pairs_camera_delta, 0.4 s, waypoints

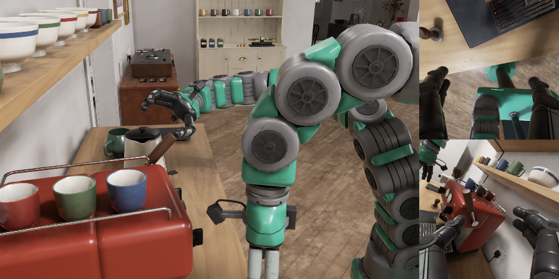R -105 -48 888, -35 30 -88, -72 -70 5, 77, tips 0 -47 146, 12 47 147, -12 48 147. L 79 217 593, 0 93 36, 14 -35 92, 126, tips 0 75 145, 12 -74 147, -12 -74 147. Camera 666, 0 -93 -36

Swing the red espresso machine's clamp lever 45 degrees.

R: position x=-3 y=-6 z=+4 rotation rx=-0.2 ry=+0.4 rz=-0.4 grip=+49 thumb thumb_x=+0 thumb_y=-26 thumb_z=+0 index index_x=+0 index_y=+27 index_z=-1 middle middle_x=+0 middle_y=+27 middle_z=-1 | L: position x=+0 y=+0 z=+0
